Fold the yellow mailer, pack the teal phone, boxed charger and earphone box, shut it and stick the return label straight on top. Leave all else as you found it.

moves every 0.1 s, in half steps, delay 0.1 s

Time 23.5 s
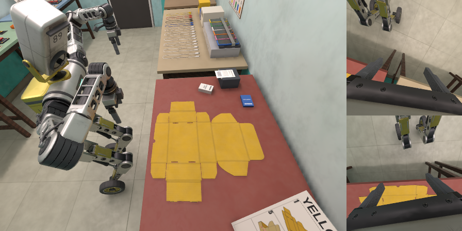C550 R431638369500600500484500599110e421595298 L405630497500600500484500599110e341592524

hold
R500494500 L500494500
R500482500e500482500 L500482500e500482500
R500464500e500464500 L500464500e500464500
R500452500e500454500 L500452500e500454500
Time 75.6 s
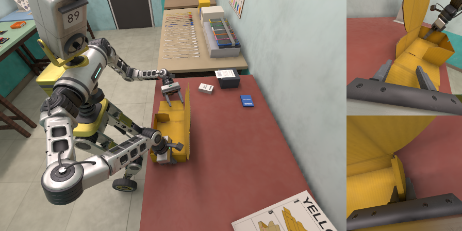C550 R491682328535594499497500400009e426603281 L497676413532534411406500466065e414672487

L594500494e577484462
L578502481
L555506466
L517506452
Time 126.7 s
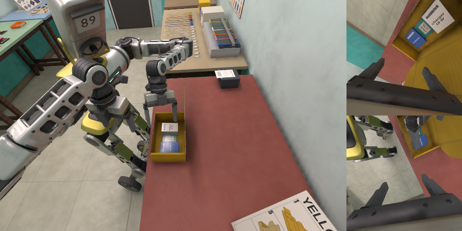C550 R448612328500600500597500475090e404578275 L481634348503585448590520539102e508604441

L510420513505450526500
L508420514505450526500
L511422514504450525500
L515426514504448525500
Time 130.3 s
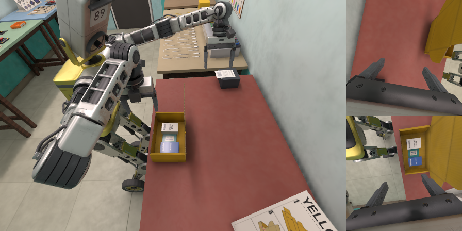C550 R467612348500600500600500509090e443578283 L545614412501594466400500499102e485588463

B495500573
B495499567
B495500560
B496500551
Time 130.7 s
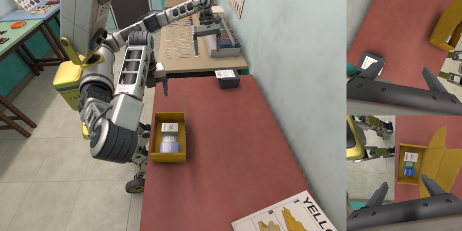C550 R475612363500600500595500531090e466578295 L536614444508594466403500477102e467588480

B497500541
R500500497 L500500497 B498500530
B499500517
R499500498 L502500496 B499500503
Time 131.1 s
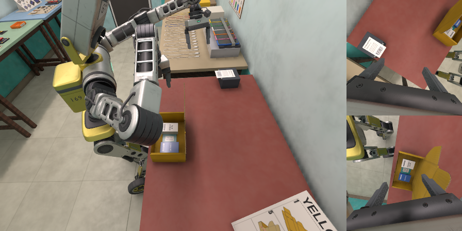C550 R478612373500600500590500543090e477578304 L528614460513594468407500464102e455588487

B493500487
B483500471
R496498495 B472501456
L496496495 B464502444
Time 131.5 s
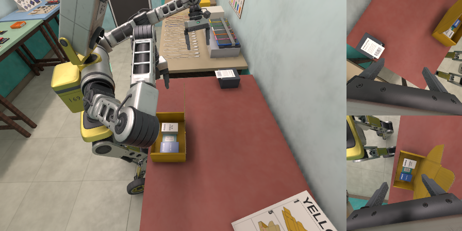C550 R474612370500600500592500540090e471578300 L528614455511594467405500467102e455588484

B459502435
B458502431
L500500500 B458503431
L500500500 B461503437
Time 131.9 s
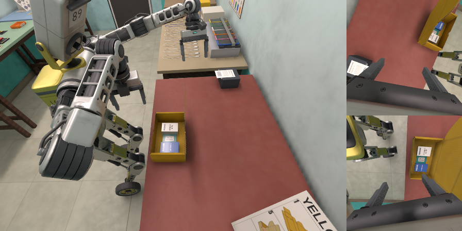C550 R450612351500600500597500522090e435578283 L519614425505594466401500486102e453588467

B467502447
B476501460
L504502502 B486500475
L504502505
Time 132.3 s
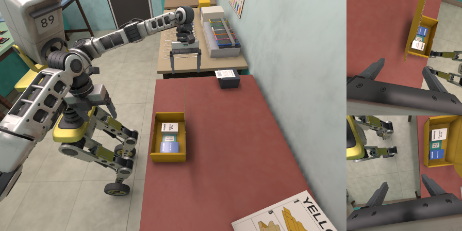C550 R427612338500600500600500506090e401578275 L507613400500594466400500502102e449588453

R504502502 L504502505
hold
hold
hold
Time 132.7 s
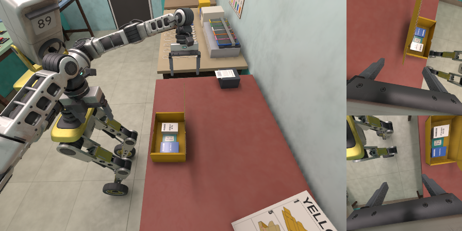C550 R426612338500600500600500504090e399578274 L507614399499594466400500503102e449588452

hold
hold
R538504487504502499460 L499530498500500500460
R576508475510502500460 L498558497500500500460
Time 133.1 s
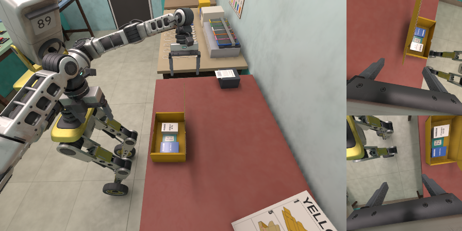C550 R426612338500600500600500504090e398578274 L506614398499594466400500503102e449588452

R593512470511502502460 L498572497501500502460
R591512468511502502486 L496566498
R590510470512502499500e515510504 L496540498500502500500
R593510470512504499500e519502508 L499514498500502500460
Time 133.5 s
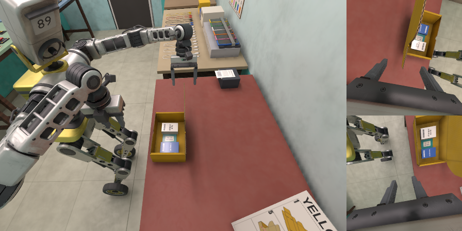C550 R446614331499600509600501502040e401583274 L506628398499594466400500503072e450596457

R593510470512504499500 L500500500500500500479
R591512468512502499500
R591510468510502497500
R593510470512502499500
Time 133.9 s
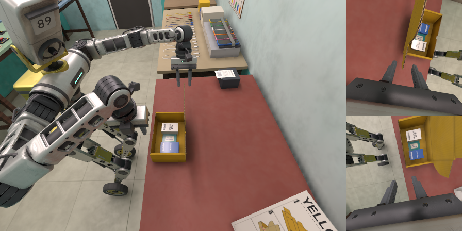C550 R467617323500598519600500500040e409584277 L506629398499594466400500504040e450597457

R592514473512504499500
R590518477512504499500
R590526482510502497500
R589534488512502499500
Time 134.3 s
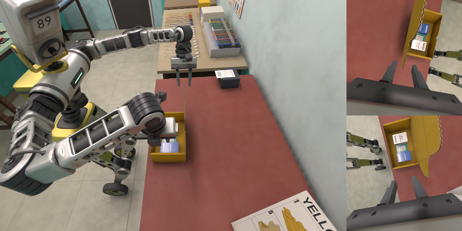C550 R484620318500596527600501498040e416585282 L506629398499594466400500504040e450597457

R588542494512502499500
R580544497509504498500
R550528500506502498500
hold
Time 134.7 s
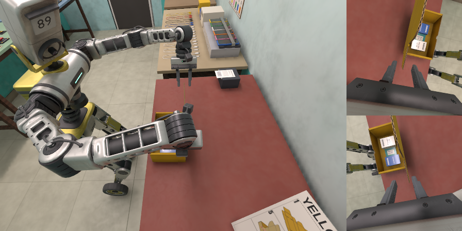C550 R501629316500594534600501496040e429590293 L506629398499594466400500504040e450597457

hold
R501500502
hold
hold
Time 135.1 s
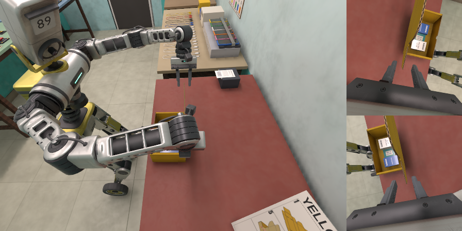C550 R502629316501594534600500496040e431590294 L506629398499594466400500504040e450597457

R501500502
L502502499
R503500500
hold
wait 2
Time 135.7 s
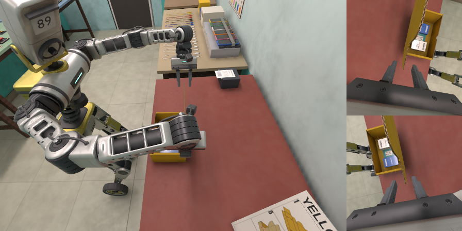C550 R503629317501594534600500496040e431590295 L506629398499594466400500504040e450597457

R500520507 L500520493
R501540514e501510494 L501540484
R503550518 L501552482
R502544516 L502546483
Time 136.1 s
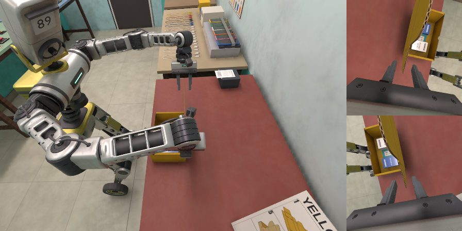C550 R503635319501594534600500496040e431592294 L506634395499594466400500504040e451599456

R500528510 L502528489
R500510503
hold
hold
R500500500
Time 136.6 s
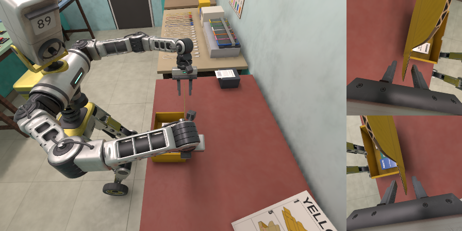C550 R503639320501594534600500496040e431594294 L506640394499594466400500504040e451602455

L500500500
R499500498
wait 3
R500500500500500500460 L500500500500500500460
hold
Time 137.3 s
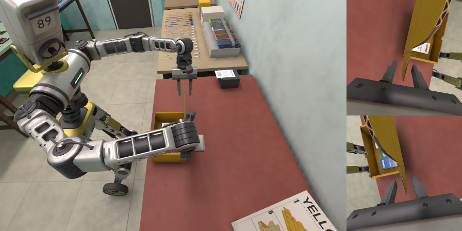C550 R503639320501594534600500496040e431594293 L506640394499594466400500504039e451602455

hold
hold
hold
hold
hold
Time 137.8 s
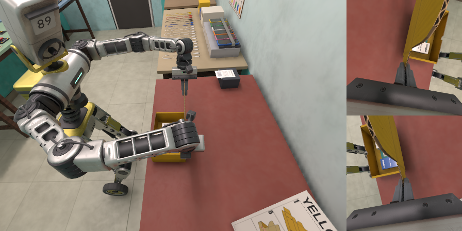C550 R503639320501594534600500496002e431594293 L506640394498594466400500504003e451602455

hold
R494500502500522500500 L494500499500478500500
R486500505500544500500 L486500498499456498500
R482500506500554500500 L482500496499448498500
R483500508500554500500 L484500495500448500500
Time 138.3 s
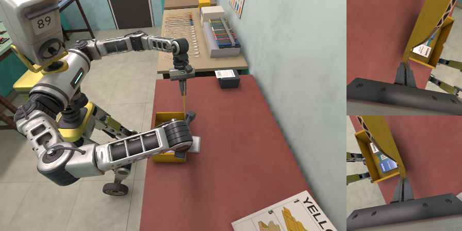C550 R501639321510594533596500470002e425593287 L504640393508594467402501478003e450603462

R486500508500554500500 L484500492498448501500
R487500510500552500500 L486500491498446501500
R486500511501552502500e474484482 L486500488500446500500
R487500512501554502500 L488500487500446500500
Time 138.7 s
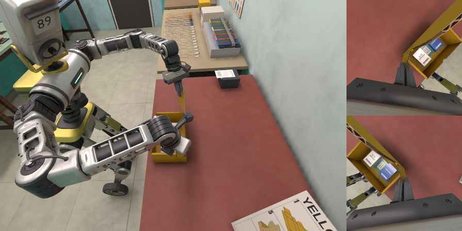C550 R498639322521594527580500440002e420592282 L501640392519594471416500446003e449602466

R488500514500554500500 L488500487500448500500
R490498513498552501500 L488498484501448502500
R491498514500552503500 L490498483500448503500
R494500515501552502500 L490500483500448500500
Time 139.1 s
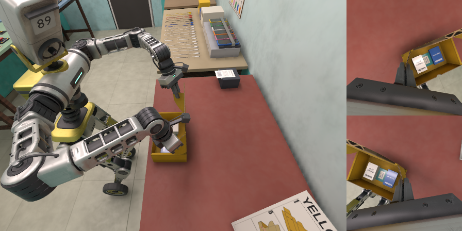C550 R495639325530594516546500411002e416589280 L498640389529594482447500415003e450599463

R495500516500552500500 L492500483500448500500
R495500516500554500500 L494498482500446500500
R498500517500554500500 L497500482500446500500
R498500517499550498500e517478522 L495500484500450497500
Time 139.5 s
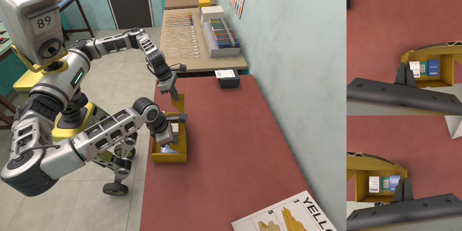C550 R494640328534594504512500401002e417586282 L497640386534594493479500402003e450597457

R490506513500538487500e498484504 L485504486498462487500
R476512508500524473500 L476510491498476471500
R464520502500512460500 L466518495499488458500
R460526500499504453500 L462526499498496451500
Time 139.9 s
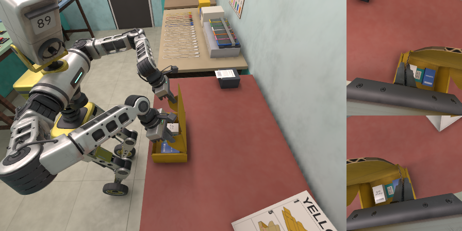C550 R491641331548588495488501401002e417584282 L493641384548588501504499400003e451596453

R461532502497500450500 L461532502499500448500
R464532502497498452500 L464532502500502450500
R474526499494490462500 L474528505505512461500
R482518496489482476500 L482520506511518474500
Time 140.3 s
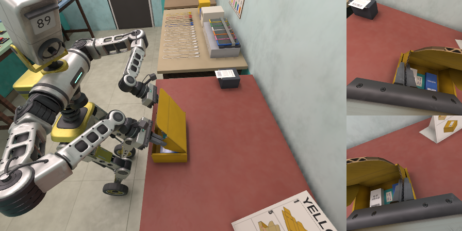C550 R482648331579562495491503400002e406595273 L485648385578562499500498400003e451599455

R490508497490484490500 L491510504508514487500
L496504501
hold
R501500502
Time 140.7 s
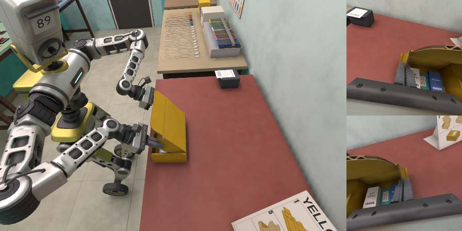C550 R481649330582557497498499400002e403598271 L483649386582558496494501400003e451599456

L496496498500500503540
L477472500501500522540
L458448504503502538540
L465450514504514529512
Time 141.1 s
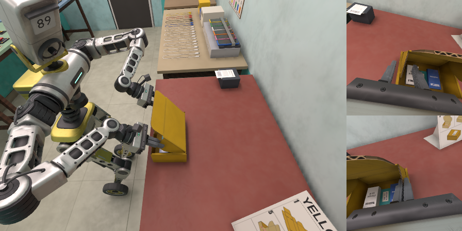C550 R481649330581558498498499400002e403597271 L480645386575566496494502400042e450598457

L485470524503528508500
L503486533502540489500
L511492537502546479500e469500599
L513496538502548476500e460506603
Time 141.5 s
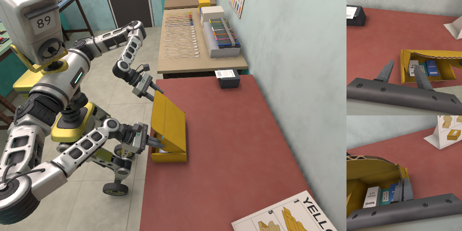C550 R481649330581558498498499400002e403597271 L477640391571568481471504404055e447593470

L515498534501548474500e453514601
L516502528501548474500
L514504522501548474500
L515508514501550474500
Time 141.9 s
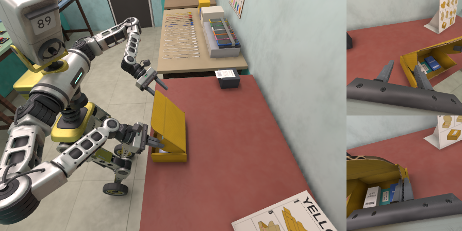C550 R481649330581558498498499400002e403597271 L481639398571554456441513421055e438596491

L519512508501550474500
L519512506499548476500
L516514505499548476500e472524529
L517512502501550474500e482516519
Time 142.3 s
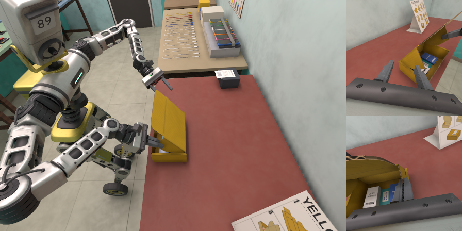C550 R481649330581558498498499400002e403597271 L484642399560542432420527446055e429601503

L517512502501550474500
L520510503500550473500
L520510503500548473500e529452466
L520510503501548474500e534464459
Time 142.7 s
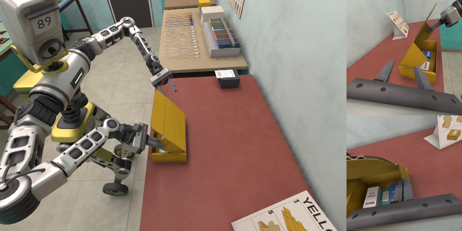C550 R481649330581558498498499400002e403597271 L488645400538532414413544478055e428600503

L518506497500546477500e538482454
L511506472501534484500
L507502442500518490500
L499502428
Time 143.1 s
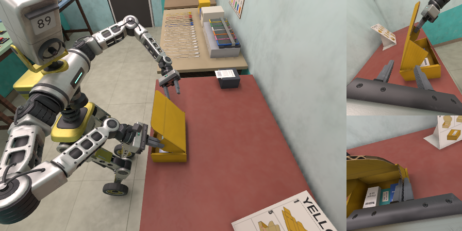C550 R481649330581558498498499400002e403597271 L492646397517528406418557502055e436595493

L493504430500502500500
L493502435
L497500437e523500458
L502496436
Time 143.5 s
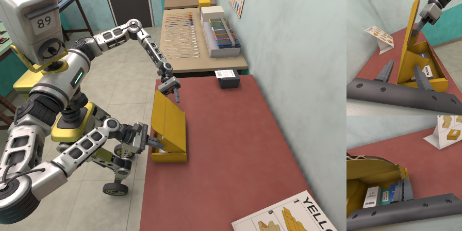C550 R481649330581558497498499400002e403597271 L491647382515528405418557504055e442597485

L503496440
L502498463
hold
hold
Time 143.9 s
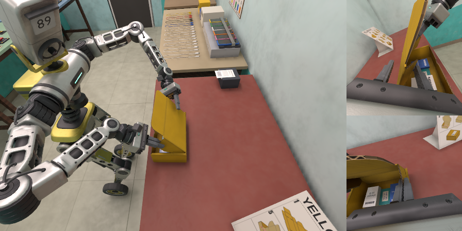C550 R481649330581558497498498400002e403597271 L491646372515528405418557504055e446597477

hold
L500500500500500500460
L502498499500500500460
L502498499500500500465
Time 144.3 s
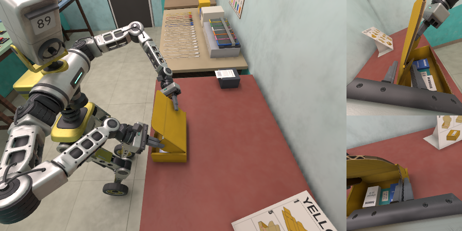C550 R481649330581558497498498400002e403597271 L491646372515528405418557504015e446597476

hold
hold
hold
hold
hold
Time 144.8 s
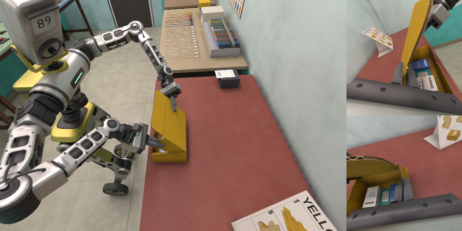C550 R481649330582558497498498400002e403597271 L491645372515529405418557505010e446596476

L500502497
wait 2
R482474499500502520530
R462450496501502537500
R459444479502500536500 L501506502499496496500
R471456452502502523500 L498508501498498494500
